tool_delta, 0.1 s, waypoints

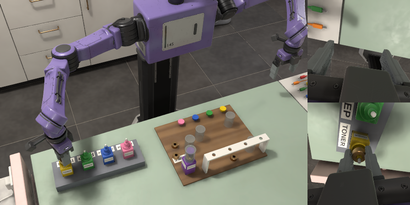R -313 999 669, -2 100 -1, 68 0 -73, 26. L 562 990 1111, 0 100 0, -91 0 -41, 94. Base. Camera 1971, 0 73 68, 100 0 0

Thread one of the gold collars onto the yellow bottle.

R499501502502500599475 L500500500 B500500500
